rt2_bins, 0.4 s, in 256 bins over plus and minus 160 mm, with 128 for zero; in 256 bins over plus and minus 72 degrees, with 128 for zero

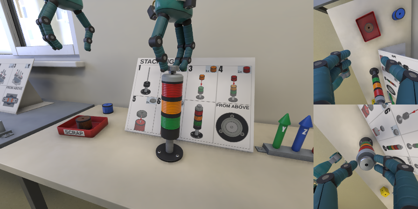R 498 85 248, 0 1 -100, 87 -50 0, 34, tips 0 -26 145, 12 25 147, -12 25 147. L 502 372 298, 1 0 -100, 95 -31 0, 63, tips 0 41 145, 12 -40 146, -12 -39 146. Base. Head 17 19. Camera 189 27 257, 90 28 -32, 29 -96 0

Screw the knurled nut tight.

0 128 127 128 128 128 219 185 128 128 128 128 128 128 128 128 128 128 128 128 128 128 128 127 128 128 128 128 128 128 128 128 128 128 128 128 128 128
